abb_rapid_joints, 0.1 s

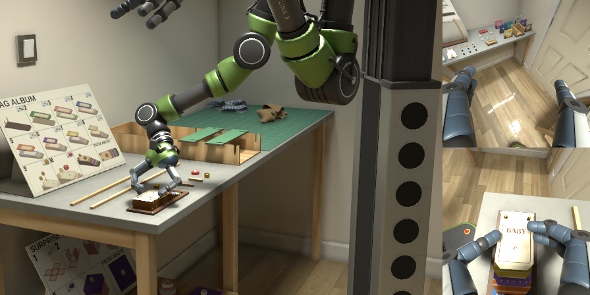R joints 9 13 50 39 -95 -13, 489 -130 39, 33 58 -75, 92 -38 11, 42, tips 0 -31 130, 12 23 129, -12 33 133. L joints 43 3 142 57 -98 82, 490 419 523, 76 31 -57, 38 -92 1, 126, tips 0 75 145, 12 -74 147, -12 -74 147. Torso joints 824. Base. Camera 447 1435 547, -9 -97 -24, -100 10 0
T_ROB_R: MoveAbsJ [9.3,12.6,49.5,38.7,-95.0,-12.7], vmax, fine, tool0;
T_ROB_R: g_MoveTo 42.0;
T_ROB_R: Set_thumb [0.0,-31.0,129.6];
T_ROB_R: Set_index [11.5,23.5,128.9];
T_ROB_R: Set_middle [-11.5,32.8,132.9];
T_ROB_L: MoveAbsJ [42.8,2.6,141.7,56.7,-97.5,81.9], vmax, fine, tool0;
T_ROB_L: g_MoveTo 126.1;
T_ROB_L: Set_thumb [0.0,75.2,145.4];
T_ROB_L: Set_index [11.5,-74.1,146.5];
T_ROB_L: Set_middle [-11.5,-74.1,146.5];
Set_torso [823.7];
Set_base [0.0,0.0,0.0];

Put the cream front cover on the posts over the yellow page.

T_ROB_R: g_MoveTo 56.9;
T_ROB_R: Set_thumb [0.0,-39.5,137.8];
T_ROB_R: Set_index [11.5,34.0,135.9];
T_ROB_R: Set_middle [-11.5,37.8,141.4];
Set_base [0.1,0.0,0.0];
